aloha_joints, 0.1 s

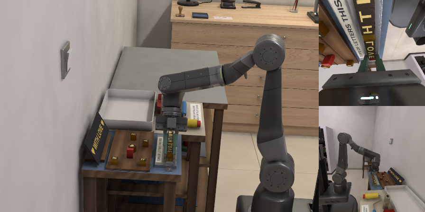R joints 11 17 90 31 81 -109, 439 -16 840, 0 52 -85, -100 0 0, 21. Torso joints 214. Base. Camera 453 1638 1711, 2 -92 -39, -100 -4 4
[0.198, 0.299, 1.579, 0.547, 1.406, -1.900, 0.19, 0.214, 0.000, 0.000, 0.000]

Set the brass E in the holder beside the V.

[0.199, 0.299, 1.579, 0.543, 1.406, -1.900, 0.30, 0.214, 0.000, 0.000, 0.000]
